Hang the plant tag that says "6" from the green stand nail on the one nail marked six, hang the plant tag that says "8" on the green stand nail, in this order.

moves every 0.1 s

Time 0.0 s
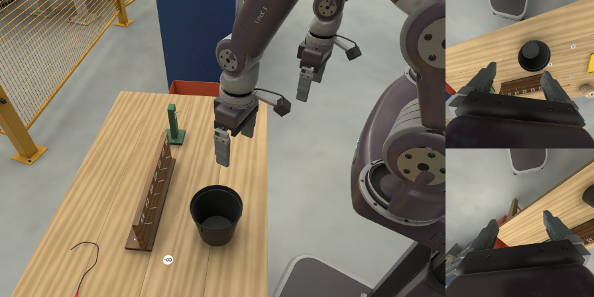C546 R556628430501600500447500415094e586508419 L504626373499600501447500415094e536511351

R501499500 L501499500
R499500500500499501500
R493502502501496502500
R484505507502491504500
R472509512504485507500
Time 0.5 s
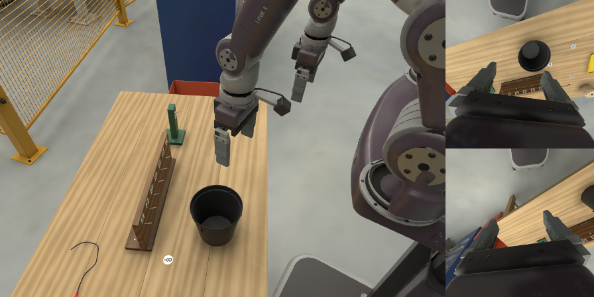C546 R550630432496600502456500410094e583510420 L504626373499600501447500415094e536511351

R460512517506480509500
R450515520508474511500
R441519523511469514500
R434522526515464516500
R431523527519461516500
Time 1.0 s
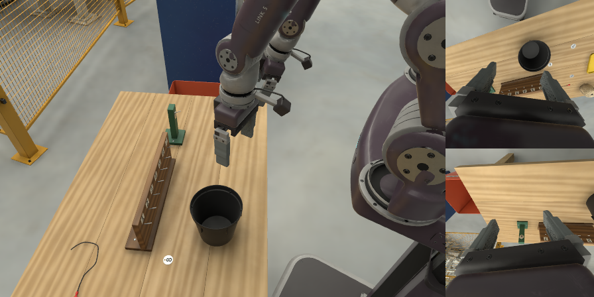C546 R519642445470595512511515402094e568523426 L504626373499600501447500415094e536511351

R429524527523459516500e471544514
R430524526528457517500
R434525524532457518500
R440525518536459518500
R448523513540461517500
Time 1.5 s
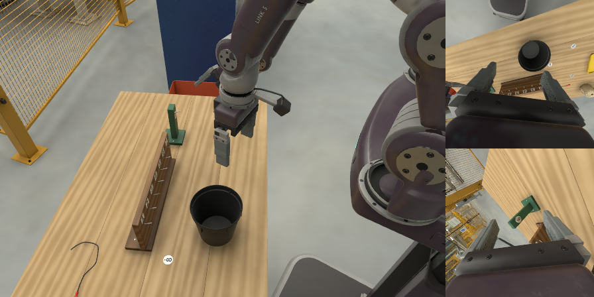C546 R485655457435574519558564451094e553551433 L504626373499600501447500415094e536511351

R457520508542464517500
R468518504543468517500
R478516500544473517500
R487513496543478516500
R495510492541482515500e510555498 Le499500501
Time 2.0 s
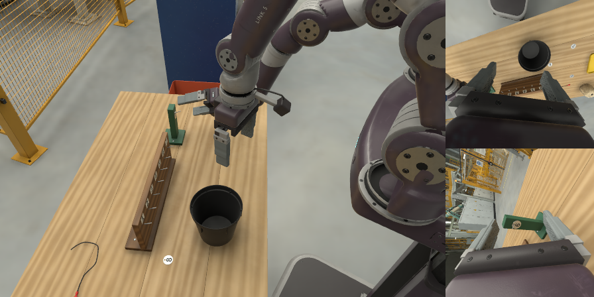C546 R467666458407532517535577554094e551583436 L504626373499600501447500415094e536511351

R502508490538486514500e513550497 Le498500501
R507506490533490513500e513544497 Le498500501
R509504490528493512500e514537495
R510502490523495510500
R509500492517497508500 L501499499
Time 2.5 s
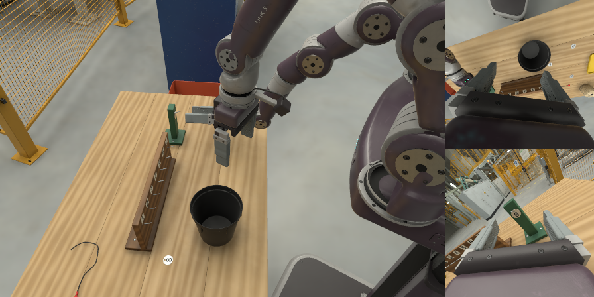C546 R471669453401504511512541591094e557604434 L504626373499600501447500415094e536511351

R507499495511498505500
R504500497505499503500
hold
hold
R501498500500500500500
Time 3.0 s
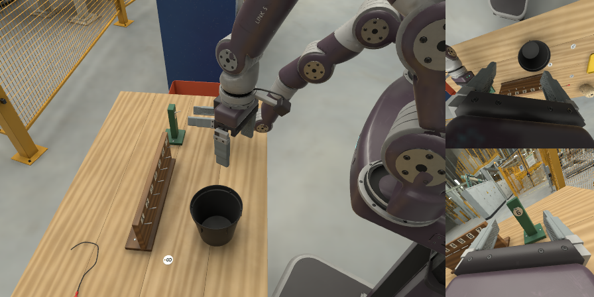C546 R472669452401500510509534593094e559608433 L504626373499600501447500415094e536511351

hold
R497498499500500500461
R489498498
R483498499500500500460
R483499499500500500478
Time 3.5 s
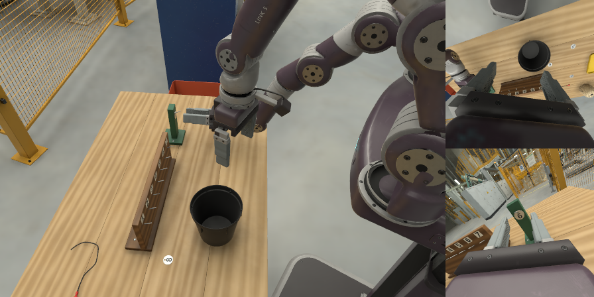C546 R466669452400500510509534593034e558610432 L504626373499600501447500415094e536511351

R484499500500500500484
R486499501
R491499500
R497499500
hold
R501499500
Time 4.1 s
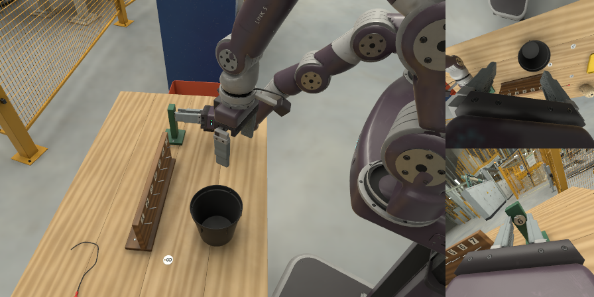C546 R460669452400500510509534593030e558614431 L504626373499600501447500415094e536511350

hold
R500499499
hold
R499499499
R499499499
R499499499
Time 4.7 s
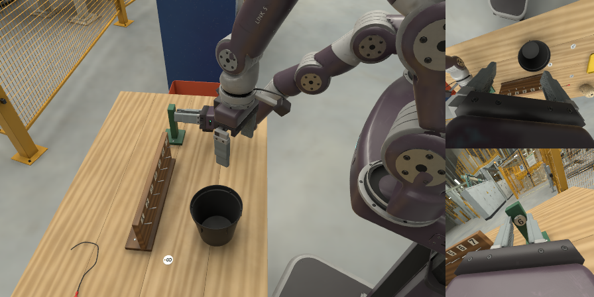C546 R459669452400500510509534593030e557615431 L504626373499600501447500415094e536511350

hold
R499499500
hold
R498498500
hold
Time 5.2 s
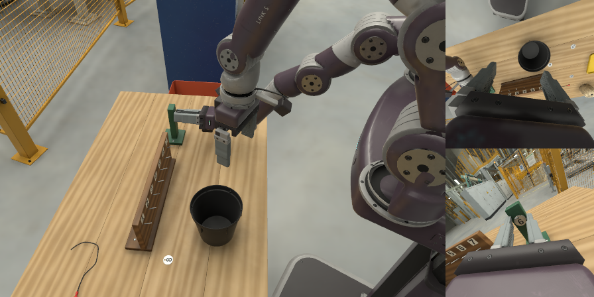C546 R459669452401500510509534593029e558616431 L504626373499600501447500415094e536511351

R498498500501500500497
hold
R498498500500500500497
hold
R498498501500500500497
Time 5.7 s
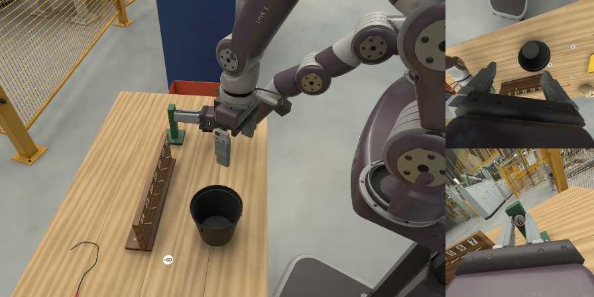C546 R459669452400501510509534594024e557615431 L504626373499600500447500415094e536511351

hold
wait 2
R500498500500500500495
R501498500
R502498499500500499500
R503498499500500497500
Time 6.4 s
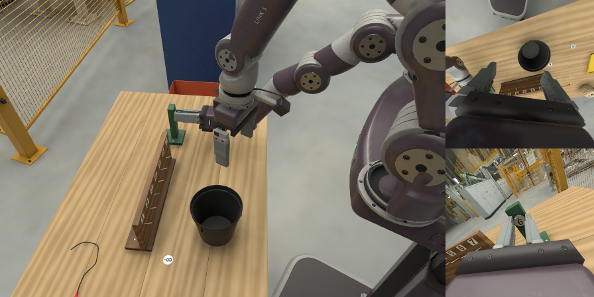C546 R459669452400501510510534594024e557614431 L504626373499600500447500415094e536511351

R505497499500500495500
R505497500499500493500
R505497500499500492500
R506497499499500491500
R506497499499500491500
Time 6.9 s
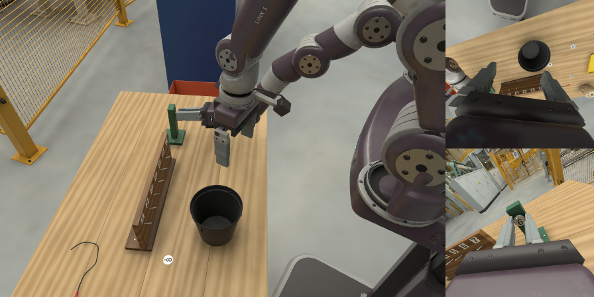C546 R462668452402514510514534593024e554602432 L504626373499600500447500415094e536511351

R506496499499500491500
R507496499499500493500
R507496498500499495500
R509495499500499497500
R512494497
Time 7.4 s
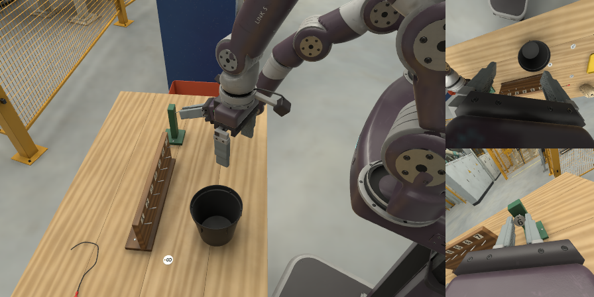C546 R466666451404526509518533593024e553591433 L504626373499600500447500415094e536511351

R511496489500500499500
R508499478500500498500
R504503467500500497500
R500507460500500497500
R499508457499500497500
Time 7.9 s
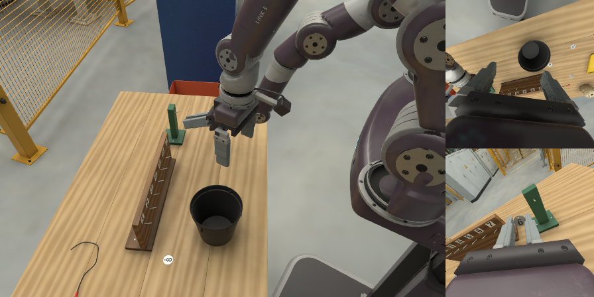C546 R469667438405530509519532593024e552587425 L504626373499600500447500415094e536511351

R499508456499500496500
R499508456499500496500
R500508457500500497500
R500507461500500497500
R500506467499500497500
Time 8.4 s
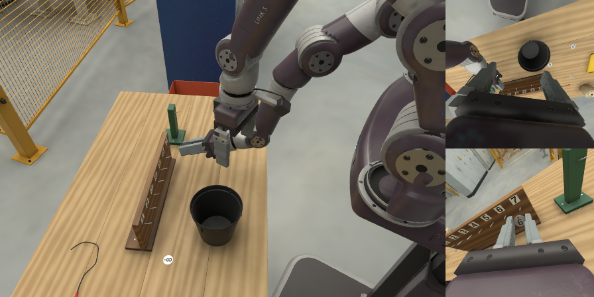C546 R468672415407536510522532592024e550588408 L504626373499600500447500415094e536511351

R500504475
R500502483500500499500
R501501491
hold
hold
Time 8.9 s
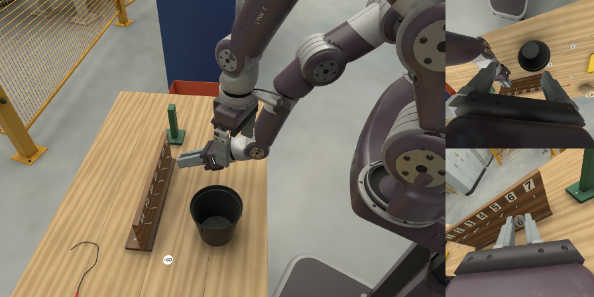C546 R467674406408539509523531592024e549589402 L504626373499600501447500415094e536511351

hold
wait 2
R502498501
R502497501
R502498500
hold
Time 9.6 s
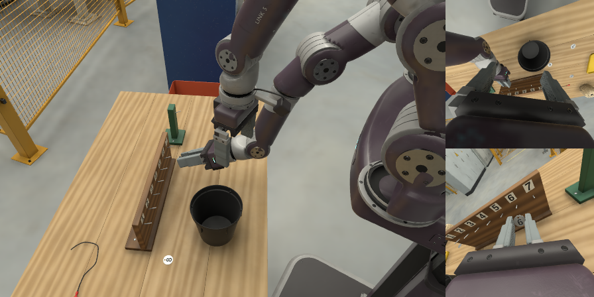C546 R467674407408539509523531592024e549588403 L504626373499600501447500415094e536511351

hold
R493497502
R486495503500500499500
R487497503
R491499502
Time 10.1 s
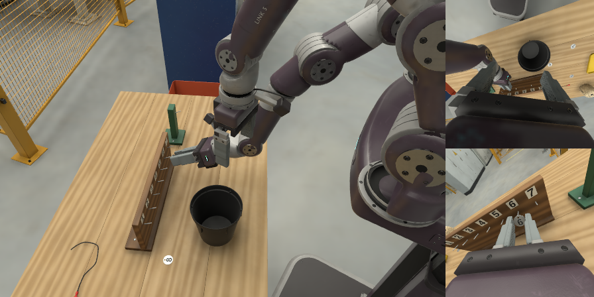C546 R462673408409540509523531592024e548589403 L504626373499600501447500415094e536511351

R496499501
hold
hold
hold
R500499500
R499500500
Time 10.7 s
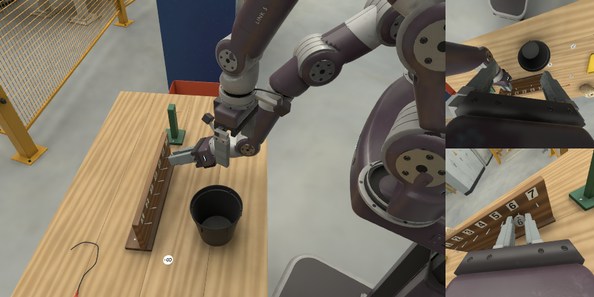C546 R461673408409540509523531592024e548590404 L504626373499600501447500415094e536511351

R499500501
R498500501
R497501501
R497501501
R496501500
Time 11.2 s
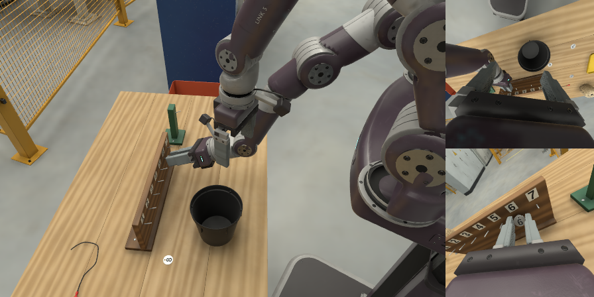C546 R459674408409540509523531592024e548592404 L504626373499600501447500415094e536511351

R497501500
hold
hold
hold
R502499500500500500515
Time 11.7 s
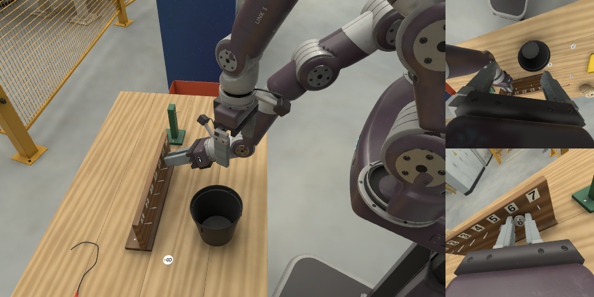C546 R458675408409540509523531592025e548593404 L504626373499600501447500415094e536511351

R501499500500500500514
hold
hold
R506496500
R514493499
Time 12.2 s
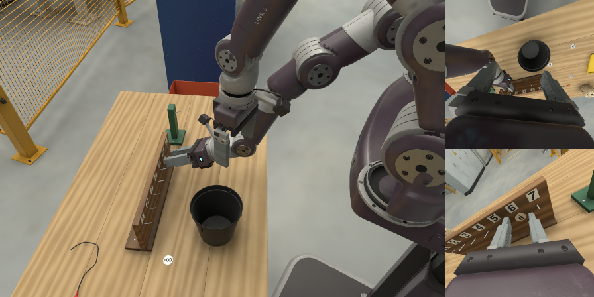C546 R460674408409540509523531592038e548592404 L504626373500600501447500415094e536511351

R520490500
R524488503
R528486508
R532483514
R536483521499501501503
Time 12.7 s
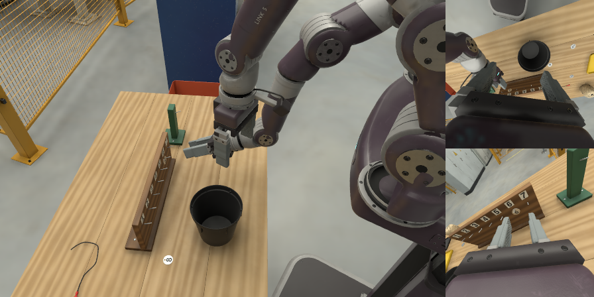C546 R475666412409540509523531592039e550579406 L504626373500600501447500415094e536511351

R539485527499502501500
R540490531499504500503
R540494534499506500500
R539496537498508500505
R539497538498508501500
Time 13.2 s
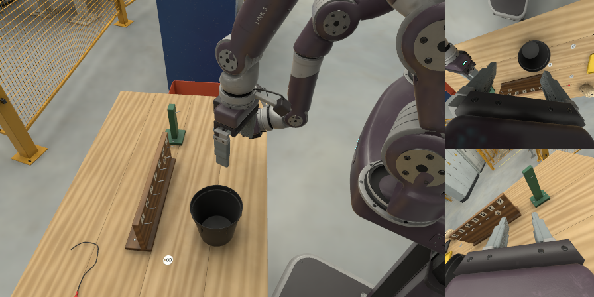C546 R496662430410540517532534588049e556570417 L504626373500600501447500415094e536511351

R539498537499508501504
R539498538499508500500
R540497538498508500504
R540497538498508500500
R540498538499508500505
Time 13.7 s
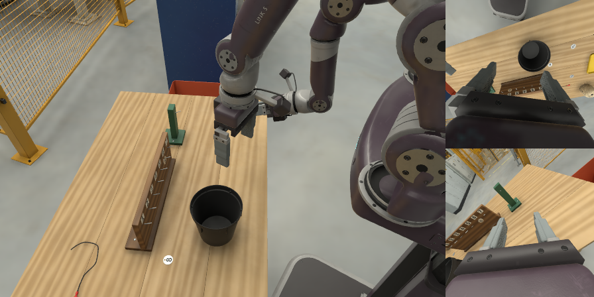C546 R518661450413541529544537582062e565568433 L504626373499600501447500415094e536511351

R539497537499508501500
R539497537499508501504
R539498536498508500500
R536498533498507500503
R530497528499506500500
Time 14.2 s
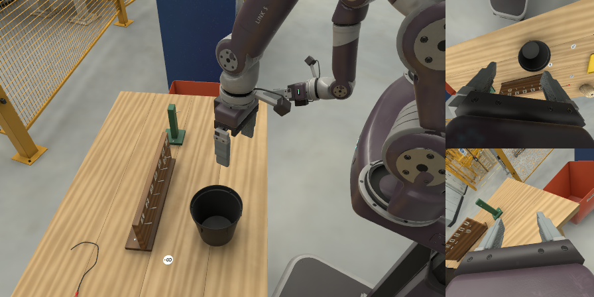C546 R538660469418542539555540574069e580567451 L504626373499600501447500415094e536511351

R523498521500505500500
R516498514500503500500
R509499508
R504499503500501500500
hold
